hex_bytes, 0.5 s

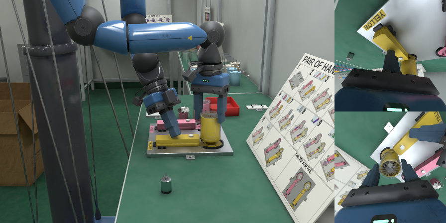R 114 303 864, 1 100 -1, -83 1 56, 60. L 14 347 856, 36 86 -36, 70 0 71, 0. Base. Camera 1201, -1 31 95, 100 2 0

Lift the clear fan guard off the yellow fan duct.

8C875A5287DF80C8027A5800800800800800800FF1800800800
